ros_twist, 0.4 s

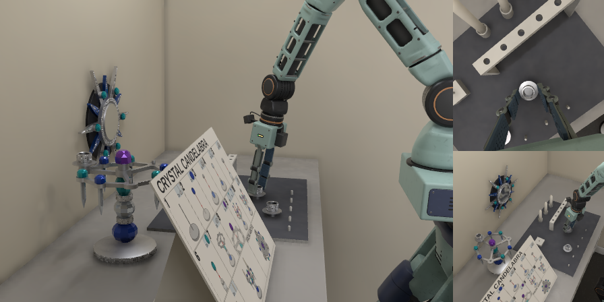R 463 -183 850, 16 -7 -98, -38 -92 0, 45. Base. Camera 338 1184 1268, 15 -96 -23, -99 -16 2

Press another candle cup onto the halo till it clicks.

twist: {linear: {x: 0.001, y: -0.001, z: -0.007}, angular: {x: 0.00, y: 0.00, z: 0.00}}
gripper: {position: 0.020}
cmd_vel: {linear: {x: 0.000, y: 0.000}, angular: {z: 0.000}}
